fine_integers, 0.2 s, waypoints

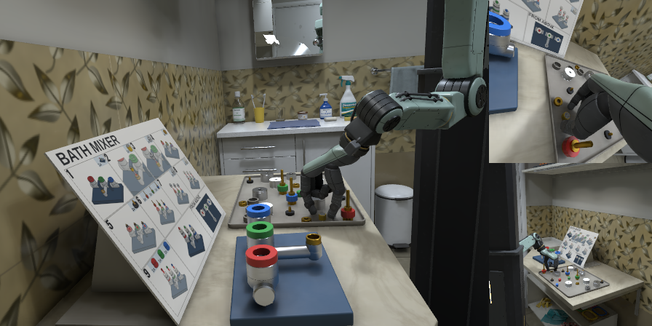R 405 -215 29, 0 0 -100, -6 -100 0, 15, tips 20 32 148, 21 80 150, 8 52 90, -13 48 80. Base. Camera 1104 140 337, -75 -62 -23, -63 78 -7
40472,-21492,2883,31397,-879,10,1538,1953,3179,14846,2053,8014,15012,807,5239,8999,-1328,4795,8015,0,0,0

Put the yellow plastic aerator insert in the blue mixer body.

40481,-21490,2749,31393,-871,38,1526,2015,3188,14836,2039,8054,15016,803,5232,9002,-1329,4774,7958,0,0,0
